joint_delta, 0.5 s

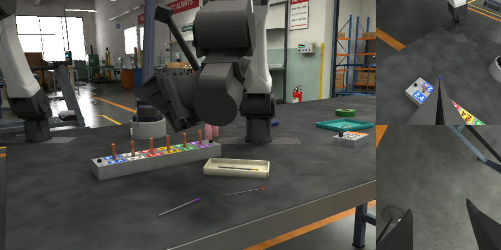R joints 1 22 78 79 92 3, 393 -297 123, 3 -4 -100, 3 100 -4, 75. L joints 11 22 105 77 26 62, 308 76 155, -35 -85 -40, -92 39 -2, 1. Camera 868 245 208, -97 -15 -20, -14 99 -3

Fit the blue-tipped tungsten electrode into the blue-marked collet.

L507519511482478488499
